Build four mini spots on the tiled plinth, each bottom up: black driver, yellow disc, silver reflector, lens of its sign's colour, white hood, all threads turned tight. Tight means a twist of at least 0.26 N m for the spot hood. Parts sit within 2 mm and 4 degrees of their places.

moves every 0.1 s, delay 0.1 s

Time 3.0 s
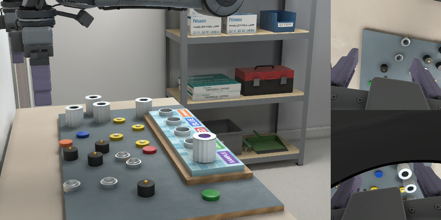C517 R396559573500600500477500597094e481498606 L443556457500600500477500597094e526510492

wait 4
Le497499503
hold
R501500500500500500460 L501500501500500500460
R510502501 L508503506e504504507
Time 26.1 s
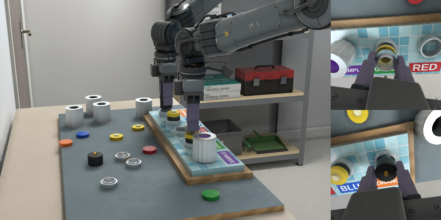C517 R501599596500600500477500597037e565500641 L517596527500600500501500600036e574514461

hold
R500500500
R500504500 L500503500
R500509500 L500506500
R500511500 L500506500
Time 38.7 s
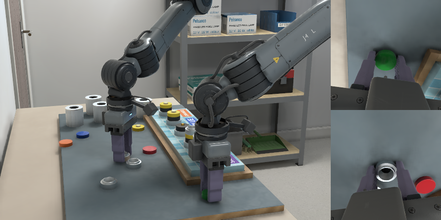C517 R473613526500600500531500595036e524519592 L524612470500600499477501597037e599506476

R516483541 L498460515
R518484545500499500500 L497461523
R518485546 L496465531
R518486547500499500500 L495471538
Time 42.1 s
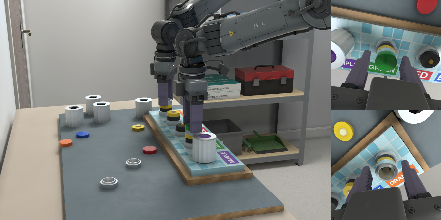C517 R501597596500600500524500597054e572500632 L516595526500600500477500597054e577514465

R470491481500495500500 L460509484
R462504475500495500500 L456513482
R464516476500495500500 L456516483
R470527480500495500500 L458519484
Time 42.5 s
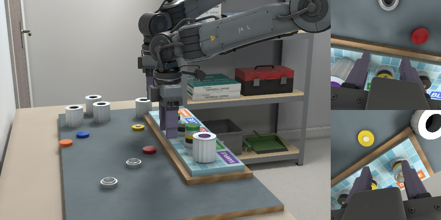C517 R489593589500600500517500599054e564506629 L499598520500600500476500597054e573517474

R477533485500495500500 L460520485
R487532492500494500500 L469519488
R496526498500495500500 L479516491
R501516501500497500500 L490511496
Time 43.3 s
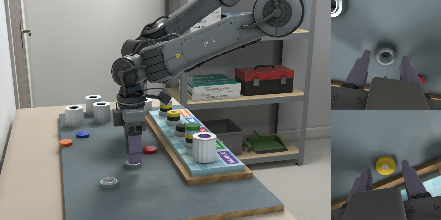C517 R479611582500600500506500600054e547514624 L480610512500600500477500597054e558519482

hold
hold
hold
R500505500 L501505500e497500496
R500510500 L502511500
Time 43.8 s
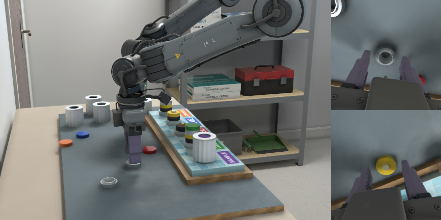C517 R479611582500600500506500600054e547514624 L480610512500600500477500597054e557519482

R500511500 L501511499
R500508501 L500508500
R500504501 L499504500
L500502500
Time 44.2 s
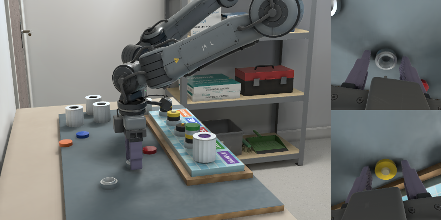C517 R479615582500600500506500600054e546515624 L480615512500600500477500597054e555520481

hold
R500500500500500500475 L500500501500500500475
R500501500 L500500500
L500501500
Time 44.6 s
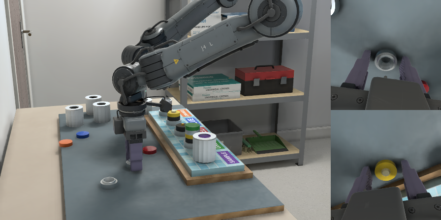C517 R479615582500600500506500600054e546515624 L480615512500600500477500597054e555520481

hold
hold
hold
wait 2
R500492503 L503492509
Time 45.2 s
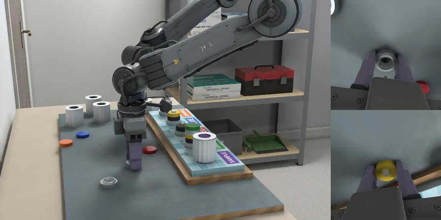C517 R479615582500600500506500600037e545515623 L480615512500600500477500597037e555520481

R499484507 L508484519
R499478515 L514481532
R498475521 L517481539
R497476526 L519482544
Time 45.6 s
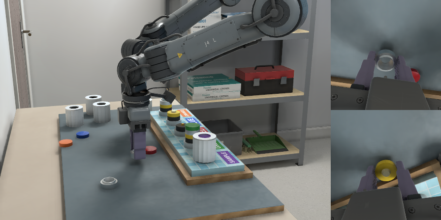C517 R479609585500600500506500600037e549513625 L484610520500600500477500597037e558519482

R496478528 L519483545
R496480529 L519484545
R497483530e511498488 L519486546
R498490527e506500490 L519487546
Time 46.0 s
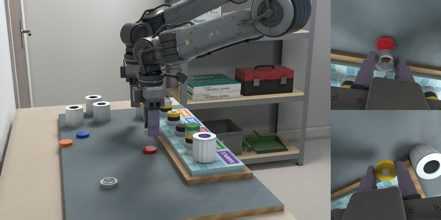C517 R477598599500600500506500600037e558511621 L493601542500600500476500597037e557520485

R498496523e502501492 L519487546
R498499512 L519489546
R499500503 L519491545
L516495537
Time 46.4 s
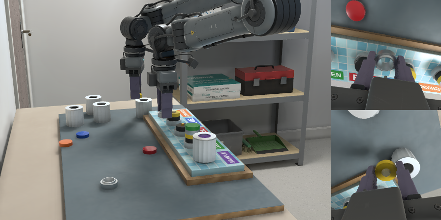C517 R476596607500600500506500600037e559511619 L502596562500600500476500597037e553519493

L512499528
L506501515
R500500500 L502502506
hold
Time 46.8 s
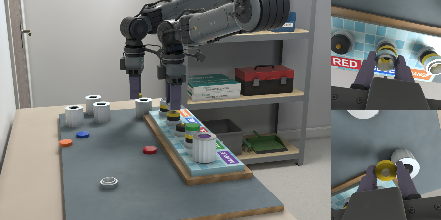C517 R476596607500600500506500600037e559511619 L506596572500600500476500597037e551519498

hold
L500500500
hold
L500501500
L501503500
L501506500
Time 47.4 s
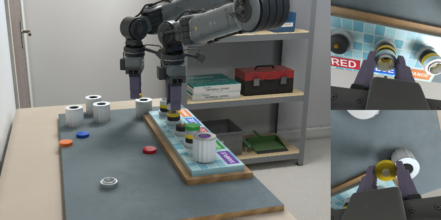C517 R476596607500600500506500600037e559511619 L506596573500600500477500597037e551519498

L501506500
L500505500500500500517
L500503500
L500502500
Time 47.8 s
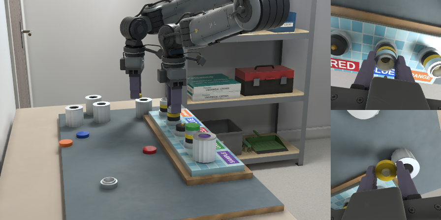C517 R476596607500600500506500600037e559511619 L506598573500600500476500597037e552519499

hold
hold
hold
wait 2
R503493495 L499487498
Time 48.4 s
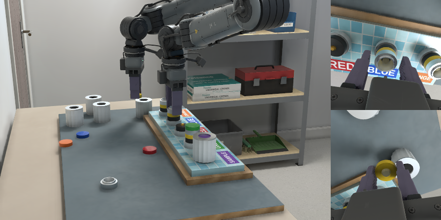C517 R476596607500600500506500600037e559511619 L506599573500600500476500597054e552519499

R508487488 L497476494
R513487477 L491476479
R518490471 L484483464
R520493467 L480493454
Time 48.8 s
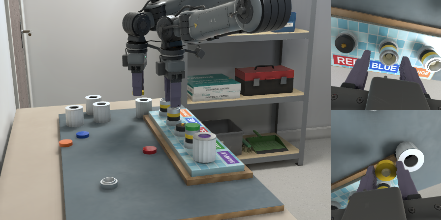C517 R481592600500600501506499600037e563509622 L504590567500600500477500597054e553520491

R521495466 L479501452
R521497466 L479506451
R521498466 L479508452
R521499466 L479509452
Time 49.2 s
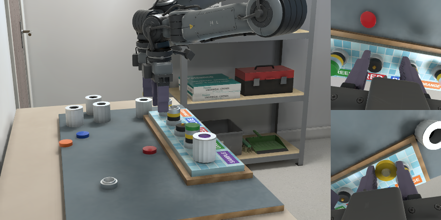C517 R489590587500600501506499600037e561506631 L496590548501600500477500597054e557520484

R521500466 L479510452
R521502466 L480511452
R521503466 L480511453
R522504466 L480512453
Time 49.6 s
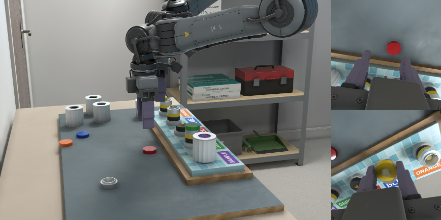C517 R499590570500600501506499600037e547508641 L485595524501600500477500597054e562519482

R522505466 L479512453
R521508467 L479512452
R519511469 L479512453
R515513476 L479514453
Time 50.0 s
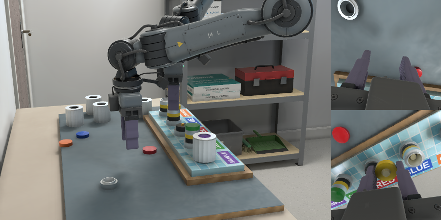C517 R507592557500600501506499600037e538512638 L477600506501600500477500597054e561519483

R510513485 L481515456
R505510493 L485516466
R501505498 L490515477
R500502500 L495511489
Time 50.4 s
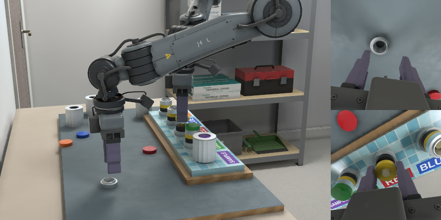C517 R512598550500600500506500600037e534515632 L469607487501600500477500597054e553520482

L498506497
hold
hold
hold
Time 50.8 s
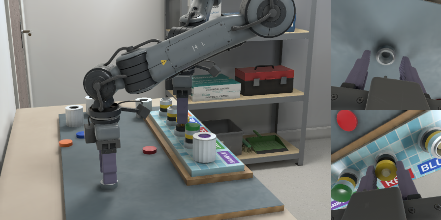C517 R512598550500600500506500600037e535515632 L468610485500600500477500597054e551520482

R500503500 L501506500
R500506500 L501511500
R500506500 L501511500e495499495
R500505500500500500517 L499509501500500500475
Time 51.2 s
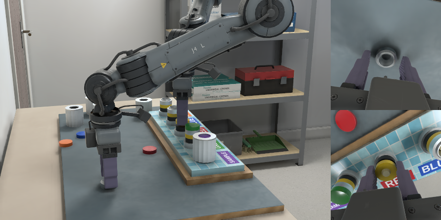C517 R512600550500600500506500600037e535515631 L468613485500600500476500597054e550520481

L499506500
R500502500
hold
R500500500
